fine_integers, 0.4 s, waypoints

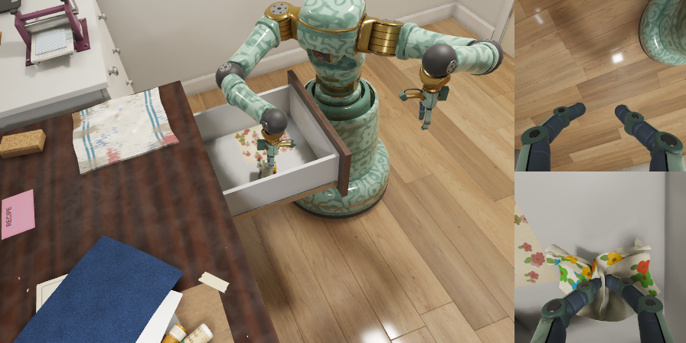R 507 -39 634, 1 -17 -99, 83 55 -9, 0, tips 0 -3 97, 0 7 98. L 400 330 815, 0 0 -100, -94 -34 0, 22, tips 0 17 97, 0 -16 97. Camera 1202 358 1528, -55 -35 -76, -43 90 -10
50749,-3920,63363,14313,26894,-2226,0,0,-325,9738,0,730,9756,39968,33026,81462,-25720,17996,-60,2245,0,1689,9652,0,-1646,9685

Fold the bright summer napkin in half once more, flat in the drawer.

52697,-1722,63164,11687,27516,-220,0,0,1062,8984,0,-1271,8660,39972,33023,81453,-25721,17995,-59,2269,0,1661,9627,0,-1686,9672
